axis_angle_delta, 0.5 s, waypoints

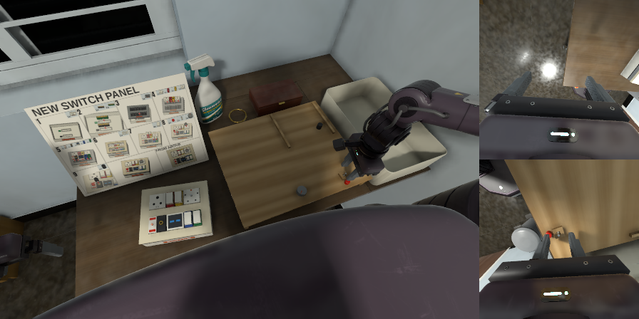R 291 -440 93, 0 0 -100, 97 -24 0, 37. L 332 420 127, 0 0 -100, 0 -100 0, 110. Base. Head -20 60. Camera 116 -23 697, 47 -17 -87, -34 -94 0

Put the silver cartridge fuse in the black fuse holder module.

right position: 0.0 0.2 0.0; rotation: -0.92 -0.23 0.32 0.1
left position: 0.0 0.0 0.0
base: 0.0 0.0 0.0
